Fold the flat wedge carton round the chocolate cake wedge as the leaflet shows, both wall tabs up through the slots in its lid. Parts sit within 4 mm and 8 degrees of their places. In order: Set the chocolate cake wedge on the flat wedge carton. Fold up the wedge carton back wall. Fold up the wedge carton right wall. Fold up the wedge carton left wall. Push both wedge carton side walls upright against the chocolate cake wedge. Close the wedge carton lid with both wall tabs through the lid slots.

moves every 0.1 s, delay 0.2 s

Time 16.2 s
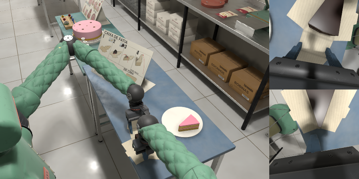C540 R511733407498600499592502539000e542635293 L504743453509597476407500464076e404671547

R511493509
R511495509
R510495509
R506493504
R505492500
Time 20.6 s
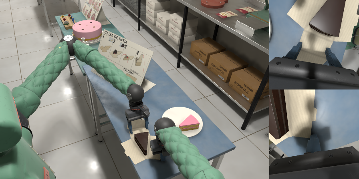C540 R531742410504600500597497522000e545641294 L504743453509597476407500464076e404671547

R494487501
R493487501e498495503
R491487502
R489486502
R488487502
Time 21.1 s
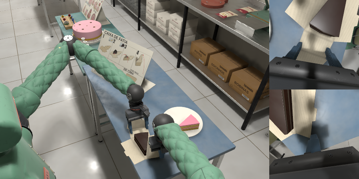C540 R529737410504600499597497522000e544638293 L504743453509597476407500464076e404671547

R486488502
R484490502
R483492502
R484494501
R484495501
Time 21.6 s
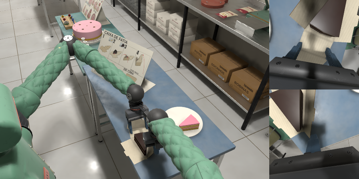C540 R521730411504600500597497522000e542634294 L504743453509597476407500464076e404671547

R487494500e500497506
R493492498e499497502
R500492492500499500500e500501493 L501502498500498500500
R505496484500498501500e501507484 L503503496500496500500
R507501474500496501500e501512474 L505503492500494499500
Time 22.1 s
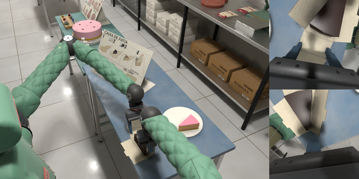C540 R516727410503600500597497523000e540631294 L504743453509597476407500463076e405671547

R507505465500495501500e499516466 L508503487500490499500
R499509465500495502500e499516469 L510503484500488500500
R485515471500495502500e501515480 L511503483500487499500
R479520480499494501500e504513494 L509503486500489499500
R482521489499494501500e506512503 L506503491500492499500
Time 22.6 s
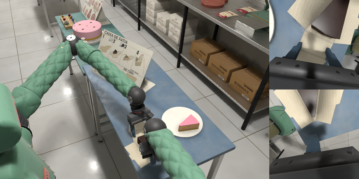C540 R517731396501600500595499530000e539636279 L508743448513597478414500449076e409669545

R486519495499495502500e507510507 L503503495500495499500
R491515499499496501500 L501502498
R495509500500497501500
R498503500
R499499500500500500500
